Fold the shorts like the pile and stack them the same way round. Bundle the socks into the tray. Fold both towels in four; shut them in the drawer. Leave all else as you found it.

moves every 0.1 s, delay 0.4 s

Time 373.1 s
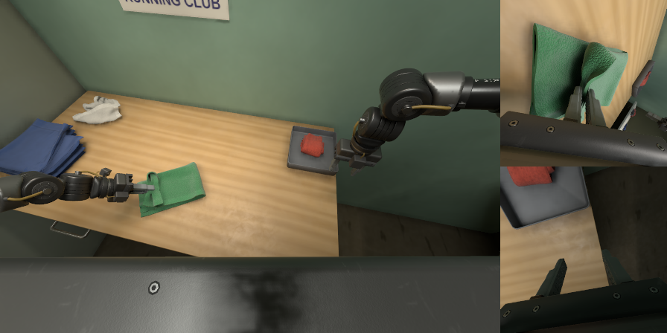C557 R576635330500600500596500474060e627543308 L404664327567568529562427528008e344570264 E500557

hold
L503497501500500500511
L505494502500500500533
L505492502
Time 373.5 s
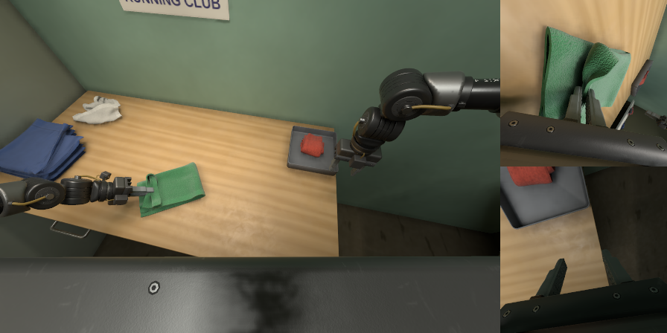C557 R576635330500600500596500474060e627543308 L403666327568567530561426527008e344570264 E500557

L501493500500500500525
L494494498
L487496494500500499504
L482498492
L480499491
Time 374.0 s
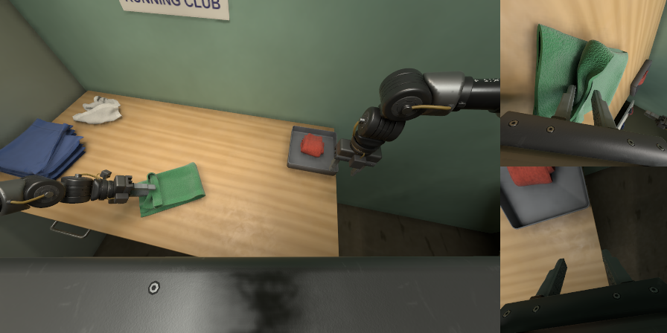C557 R576635330500600500596500474060e627543308 L404663327568567530561426527043e344569264 E500557

L482497492
L484496492
L484495493
L485494493
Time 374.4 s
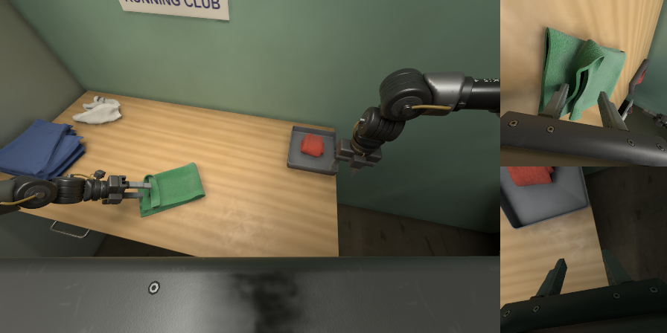C557 R576635331500600500596500474060e627543308 L399661325568566530561425527050e342567260 E500557

L486493494499500502500
L488492495499500503500
L490490496498500505500
L491487496497500506500
